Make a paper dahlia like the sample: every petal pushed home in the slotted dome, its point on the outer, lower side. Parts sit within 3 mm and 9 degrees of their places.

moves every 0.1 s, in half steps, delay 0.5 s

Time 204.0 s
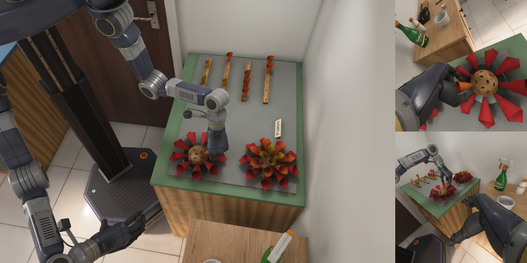C555 R429719323496572569598490516096t515488623i521606624m504606625r487607622l472604602e363691344 L500741395492597524492475597022t515479624i515428625m506457573r490460564l478460557e445705451

L518482553495486495500
L525488572494480493500l501501501
L530492589494478493500
L534496599494478491500
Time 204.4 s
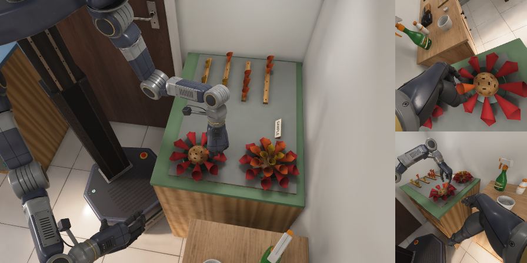C555 R429719323496572569598490516096t515488623i521606624m504606625r487607622l472604602e363691344 L501735394493597524492476597022t515479624i515427625m506456574r490460566l478460558e447705450

L535500602496480491500
L535502602496482491500
L535504602496484491500
L535506602497484490500
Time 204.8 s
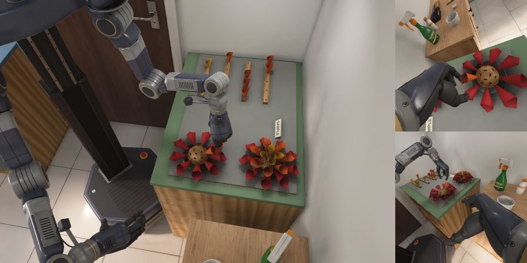C555 R429719323496572569598490516096t515488623i521606624m504606625r487607622l472604602e363691344 L506730407494598519479480596022t515479624i515427625m506456574r490460566l479461560e442706454

L535510600497484490500
L537514600497484490500
L540518597499484488500
L541520593499486488500
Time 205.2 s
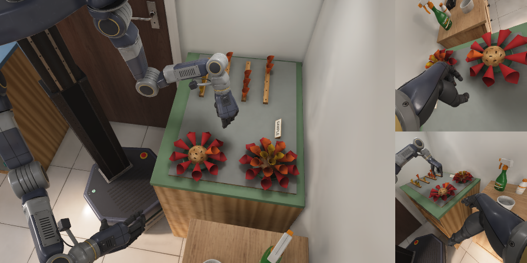C555 R429719323496572569598490516096t515488623i521606624m504606625r487607622l472604602e363691344 L514731429499599514463486592022t515479624i515427625m506456574r490460566l479461560e439707457

L540524582499488488500
L539526570497488490500
L537526554498492492500
L535524538
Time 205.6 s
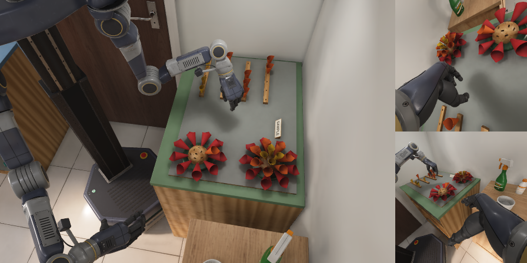C555 R429719323496572569598490516096t515488623i521606624m504606625r487607622l472604602e363691344 L521733449503599512453491588022t515479624i515427625m506456574r490460566l479461560e440707458

L530520527
L524518521e519492516
L516514514
L511508512
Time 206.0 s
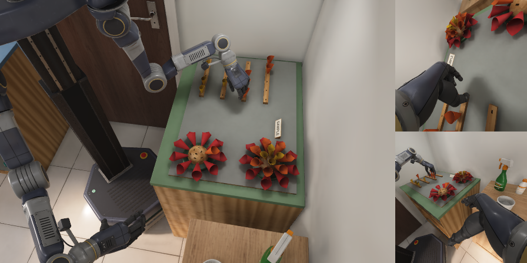C555 R430719323496572569598490516096t515488623i521606624m504606625r487607622l472604602e363691344 L532739469511599511443497582022t515479624i515427625m506456574r490460566l479461560e446705461

L506504507
L503502503
hold
hold
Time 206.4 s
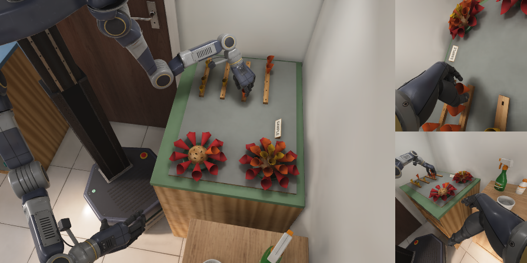C555 R430719323496572569598490516096t515488623i521606624m504606625r487607622l472604602e363691344 L539744475512599511443498582022t515479624i515427625m506456574r490460566l479461560e451703464

hold
L498496501t500493500i500507500
L500496500t500489500i500511500
Li500511500
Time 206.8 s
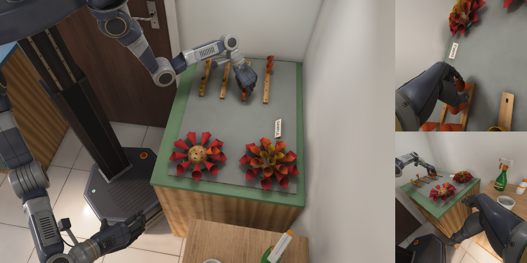C555 R430719323496572569598490516096t515488623i521606624m504606625r487607622l472604602e363691344 L540745476512599511443498582022t515479624i515427625m506456574r490460566l479461560e452703465

Lt500496500i500505500
Lt501498499i501503498l500500499
L498496501t501494498i501507497m500500497r500500497l500500497
L498484501t501493498l501500497
L498470501500498500500t501491498i501508498m500500497r500500497
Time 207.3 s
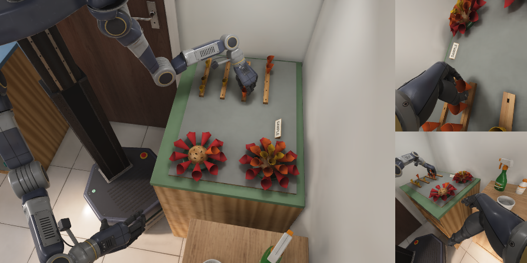C555 R430719323496572569598490516096t515488623i521606624m504606625r487607622l472604602e363691344 L541745476512599511443498582013t515473624i515433626m506456574r490460566l479461560e453703465

L493460498498496501500m500500497r500500497l501499497
L490458494496490501500t500492498m500500497
L483464490494482502500m500500497r500500497l500500498
L478472485491474504500m500500497r500500497l500500498
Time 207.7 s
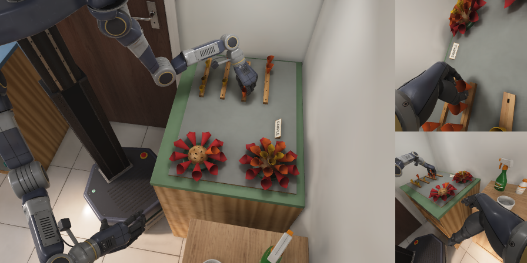C555 R430719323496572569598490516096t515488623i521606624m504606625r487607622l472604602e363691344 L541745476512599511443498582012t515473624i516435625m506456572r490460564l479461558e453703465

L475478482487468505500
L472482480487466505500m500500497r500499497l500499498
L472486479487464505500
L471488477487464507500
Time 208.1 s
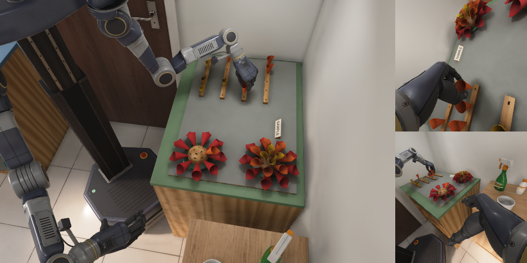C555 R430719323496572569598490516096t515488623i521606624m504606625r487607622l472604602e363691344 L540736475511599510438499579010t515471624i516436625m506456569r490460561l479460555e453703465

L471490477487464507500t501494499m500499498r499499499l500499499
L471490475485464506500
L468490471485466506500
L465490470487466505500t501493499r500498499l500499499
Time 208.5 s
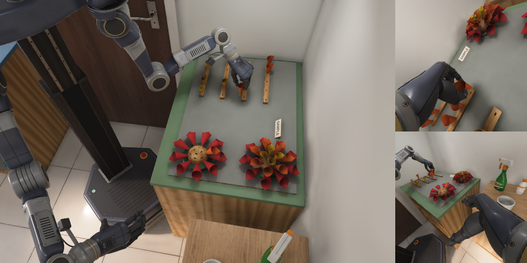C555 R430719323496572569598490516096t515488623i521606624m504606625r487607622l472604602e363691344 L533732469505600501419503558009t515471623i516436624m507456565r491459557l479460552e444706460

L465492470487464505500
L465494468487464505500
L462494467486464508500
L462496467486464508500t501493498i500507499
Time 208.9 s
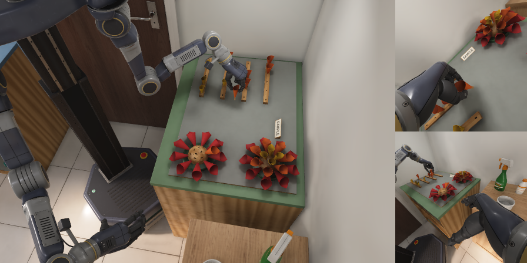C555 R430719323496572569598490516096t515488623i521606624m504606625r487607622l472604602e364691343 L527730463501600491406504534009t515470624i516437624m507455563r490458556l478459551e435708457

L462496467487464505500
L461496463487466505500
L461498463485464506500i501509498
L459498463486464508500
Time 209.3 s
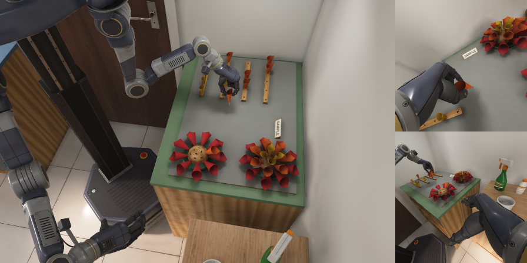C555 R429719323496572569598490516096t515488623i521606624m504606625r487607622l472604602e364691343 L520729457500599483401502510009t515470624i516437624m507455563r490457556l478458550e426709456

L459498463486464508500
L459500463485464506500
L460502465487464505500
L460502465487464507500t501492498
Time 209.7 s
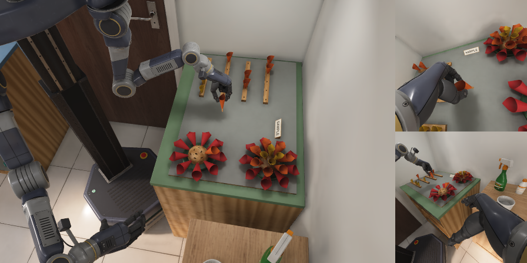C555 R429719323496572569598490516096t515488623i521606624m504606625r487607622l472604602e364691343 L512728448502596473401497483008t515469624i515437625m507455563r490457556l478458550e414708457

L460502465486464508500
L460504465485464506500
L460504465485464506500
L460504467486464508500
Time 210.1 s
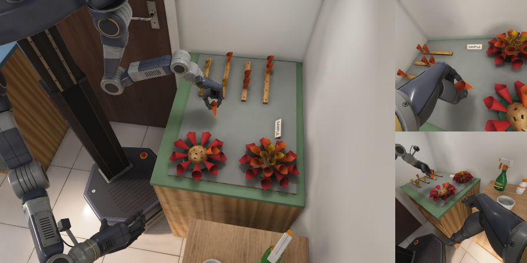C555 R429719323496572569598490516096t515488623i521606624m504606625r487607622l472604602e364691343 L503728439506593464410489458008t515469624i515438625m507455563r490457556l478458550e404706459

L461506469486464508500
L461508469486466508500
L463508470487466507500e498498499
L464506472487464507500
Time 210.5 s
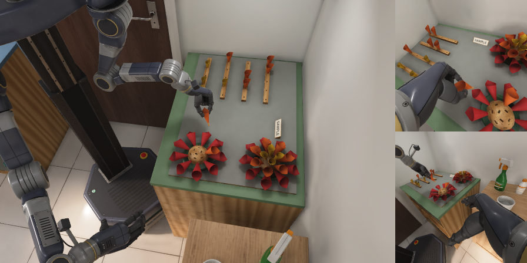C555 R429719323496572569598490516096t515488623i521606624m504606625r487607622l472604602e364691343 L495728431512589457425479437007t515469624i515438625m507455563r490457556l478458550e398704462

L464506474486464508500
L467508476485464506500
L467510478485464506500
L470510479487464507500
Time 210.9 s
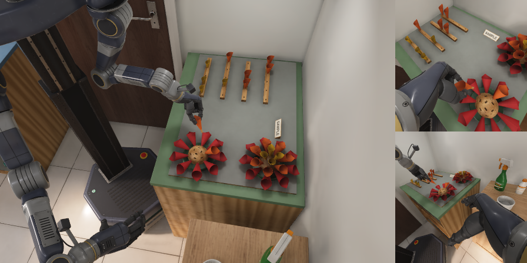C555 R429719323496572569598490516096t515488623i521606624m504606625r487607622l472604602e364691343 L486730422521585451448467421007t515469624i515438625m507455563r490457556l478458550e396703464

L470508481487466507500
L473508482487468507500
L475510484487470507500
L478510487489474505500
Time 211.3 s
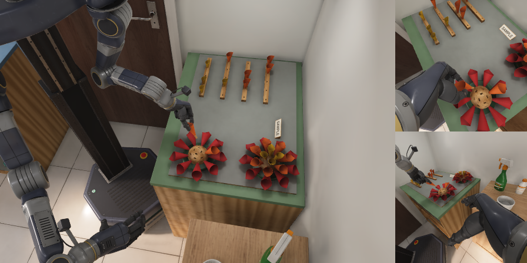C555 R429719323496572569598490516096t515488623i521606624m504606625r487607622l472604602e364691343 L479731417530581450470458414007t515469624i515438625m507455563r490457556l478458550e396703464

L483508490492480502500
L488508493495486503500
L497508495497492503500
L505508495
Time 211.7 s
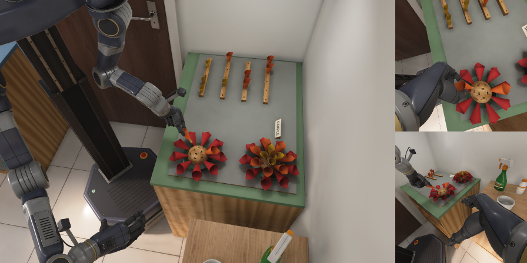C555 R429719323496572569598490516096t515488623i521606624m504606625r487607622l472604602e364691343 L473734412539578451498448415007t515469624i515438625m507455563r490457556l478458550e397703463

L505508497
L502504499
L501502502
hold
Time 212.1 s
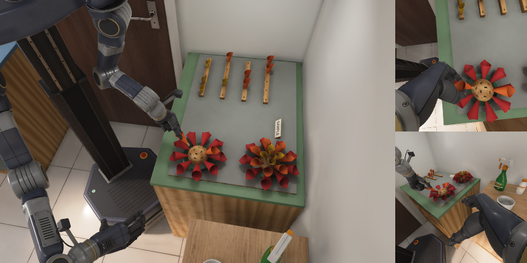C555 R429719323496572569598490516096t515488623i521606624m504606625r487607622l472604602e364691343 L470735410543577453508444417007t515469624i515438625m507455563r490457556l478458550e397703463

hold
hold
hold
hold
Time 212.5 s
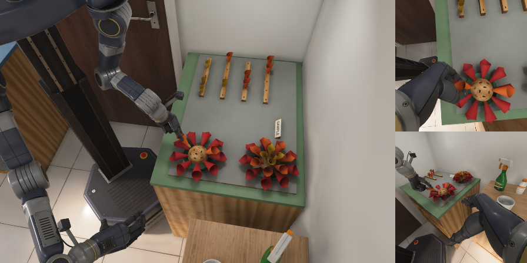C555 R429719323496572569598490516096t515488623i521606624m504606625r487607622l472604602e364691343 L472737409543577453509444418007t515469624i515438625m507455563r490457556l478458550e399704462

hold
L501500502
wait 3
L502502501496498501500
L504506501494494502500
L504506501
L504504501
L502502499
L502502499
hold
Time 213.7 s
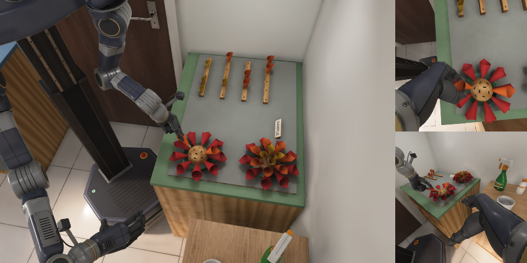C555 R429719323496572569598490516096t515488623i521606624m504606625r487607622l472604602e364691343 L472737409543576452510443419007t515469624i515438625m507455563r490457556l478458550e399704462

hold
hold
hold
L500500500
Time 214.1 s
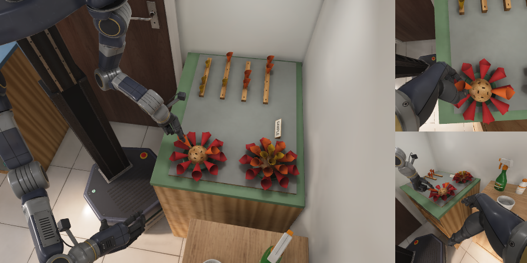C555 R429719323496572569598490516096t515488623i521606624m504606625r487607622l472604602e364691343 L473738409544576452511442419007t515469624i515438625m507455563r490457556l478458550e399704462

L502502499
L502504499
L503506497
L505506497
L506506498
L506506498t500493499i502509498
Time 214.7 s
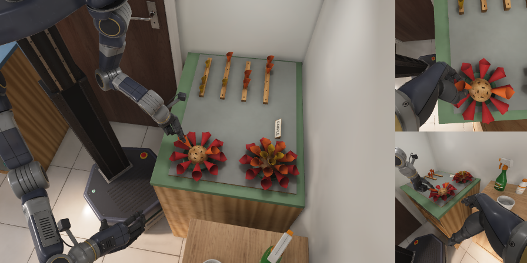C555 R429719323496572569598490516096t515488623i521606624m504606625r487607622l472604602e364691343 L473739408544576452511442419007t515469624i515438625m507455563r490457556l478458550e400704462

L504504499
hold
L501502502
hold
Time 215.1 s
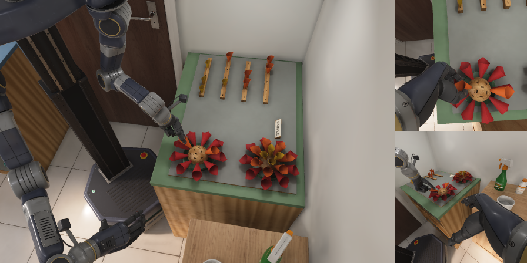C555 R429719323496572569598490516096t515488623i521606624m504606625r487607622l472604602e364691343 L474740407544576452511442419007t515469624i515438625m507455563r490457556l478458550e401705461

hold
Lt501490497i500509497
Lt501493498i500507498
Lt500498500i500502500
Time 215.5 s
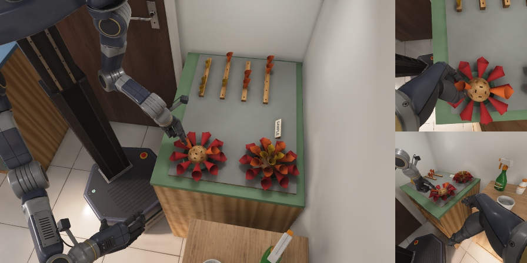C555 R429719323496572569598490516096t515488623i521606624m504606625r487607622l472604602e364691343 L475741407544576452511442419007t515469624i516438625m507455563r490457556l478458550e402705461

Lt500501500i501499500
Lt500503500i501498500
L500500500t500504500i500497500
Lt500504500i500496500
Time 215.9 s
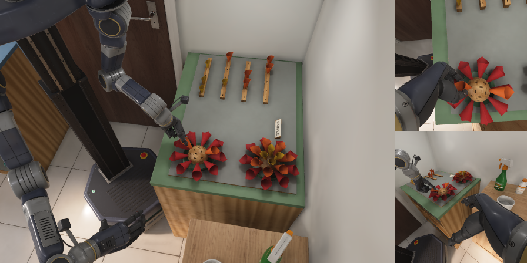C555 R429719323496572569598490516096t515488623i521606624m504606625r487607622l472604602e364691343 L475741407544576452511442419007t514469624i516439625m507455563r490457556l478458550e402705461

Lt501507500i500491500m500501505r500502504l500502504
Li500492500m500501506l500501503
Li499495500m500500506r500502507l501502506
Lt500502500m500500506r500501504l501501502
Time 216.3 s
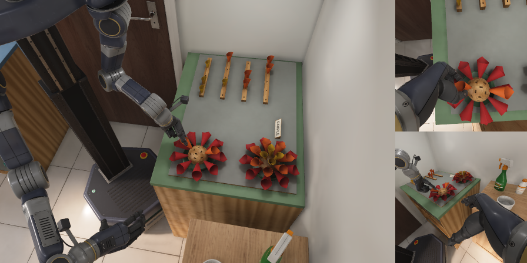C555 R429719323496572569598490516096t515488623i521606624m504606625r487607622l472604602e364691343 L475741407544576452511442419009t514471624i516437625m507455563r490457556l478458550e402705461

L501498504m500500505r500500504l500500502
L504488509m500500504r500500502l500500502
L510478514r500500502l500500503
L513474517r500500502l500500502
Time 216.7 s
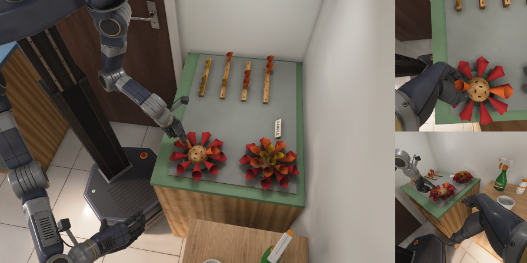C555 R429719323496572569598490516096t515488623i521606624m504606625r487607622l472604602e364691343 L475741407544576452511442419021t515478624i516428626m507456568r490459559l478459553e403705461

L515474519l500500501
L518482522502502499500r500501501l501500501
L524492527502506501500
L535498540507512502500
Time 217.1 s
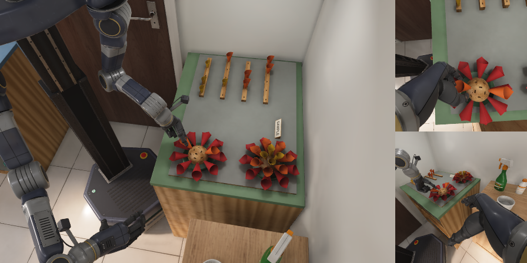C555 R429719323496572569598490516096t515488623i521606624m504606625r487607622l472604602e364691343 L476740407544576452511442419022t515479624i515428625m507456573r490459564l478460556e403705461

L551500553513518501500l500501501
L567502565515524502500
L577504571518528504500
L581502574519530503500
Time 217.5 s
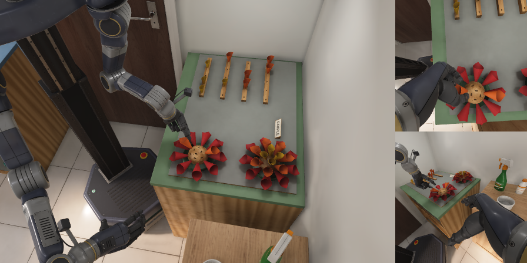C555 R429719323496572569598490516096t515488623i521606624m504606625r487607622l472604602e364691343 L479735411543576452511443419022t515479624i515428625m507456574r490459566l478460559e404706461

L581502574519528503500
L581504572518526504500
L581504572516526504500
L583504571515526502500
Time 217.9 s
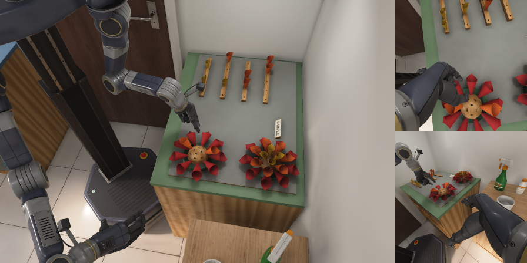C555 R429719323496572569598490516096t515488623i521606624m504606625r487607622l472604602e364691343 L490735422536581453501450414022t515479624i515428625m507456574r490460566l479461560e408707459

L582504569515524502500
L582502569515524502500e568492523
L580502570515524500500e568488530
L581502572515524500500
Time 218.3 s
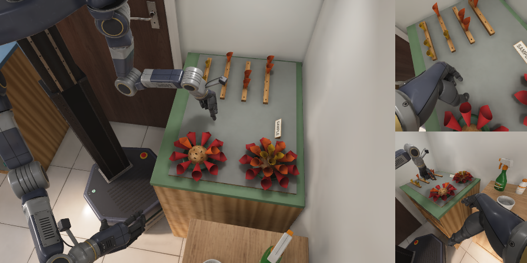C555 R429719323496572569598490516096t515488623i521606624m504606625r487607622l472604602e363691344 L508736438523588458483462409022t515479624i515428625m507456574r490460566l479461560e421708459

L580502570515524502500
L580502570515524502500
L578502570515526500500
L577502573515526500500
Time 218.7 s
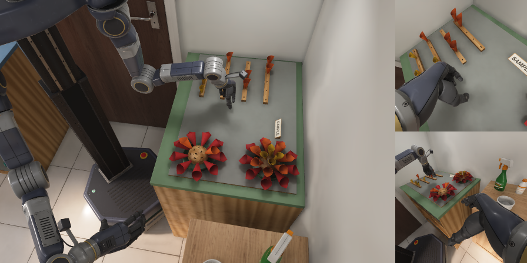C555 R429719323496572569598490516096t515488623i521606624m504606625r487607622l472604602e363691344 L526737454513593465466471410022t515479624i515428625m507456574r490460566l479461560e436707462

L575502573515526500500
L575502573515528500500e561452536
L573504574516528500500
L564504572516528500500
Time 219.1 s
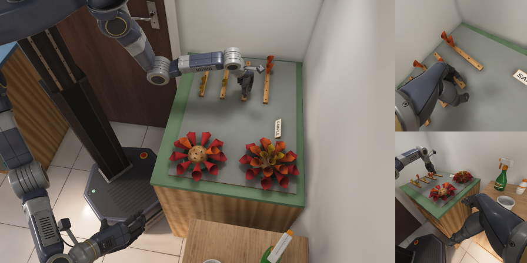C555 R430719323496572569598490516096t515488623i521606624m504606625r487607622l472604602e363691344 L544738470506596474451480415022t515479624i515428625m507456574r490460566l479461560e451703468

L555504566516528500500
L542502559515524500500
L532504550510518499500
L516506539508512498500
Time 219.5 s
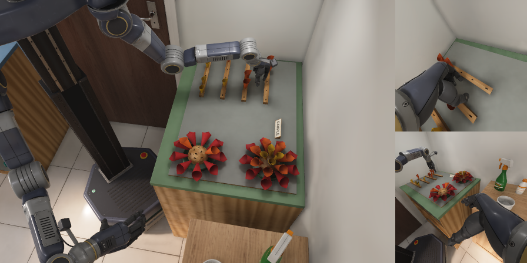C555 R430719323496572569598490516096t515488623i521606624m504606625r487607622l472604602e363691344 L561739486500599484434487426022t515479624i515428625m507456574r490460566l479461560e465694476

L501508529504508499500
L488512526
L482514525
L483514521
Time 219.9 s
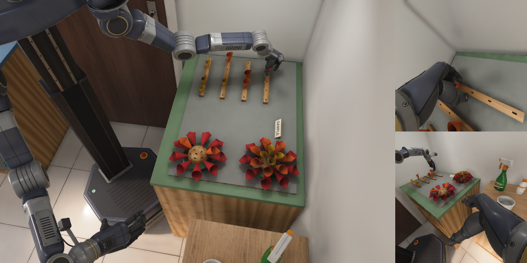C555 R430719323496572569598490516096t515488623i521606624m504606625r487607622l472604602e363691344 L575741504496600497420495441022t515479624i515428625m507456574r490460566l479461560e478680481

L487508514
L490504509
L493502504
hold
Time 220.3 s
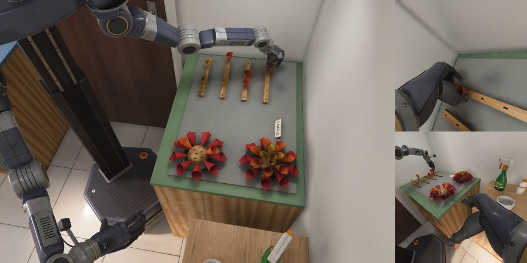C555 R430719323496572569598490516096t515488623i521606624m504606625r487607622l472604602e363691344 L576743510496600499417496445022t515479624i515428625m507456574r490460566l479461560e479678482

L496498501
hold
hold
hold
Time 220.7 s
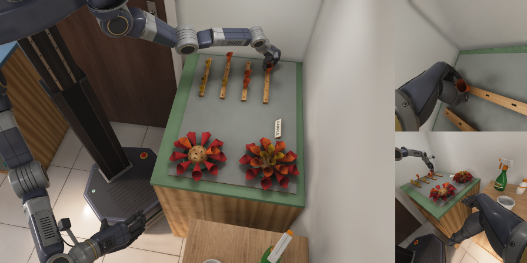C555 R430719323496572569598490516096t515488623i521606624m504606625r487607622l472604602e363691344 L573745513496600499417496445022t515479624i515428625m507456574r490460566l479461560e477680483

hold
L498496499
L495494497
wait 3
L498498499t500496500i500504500
L497498497t500488500i500512500
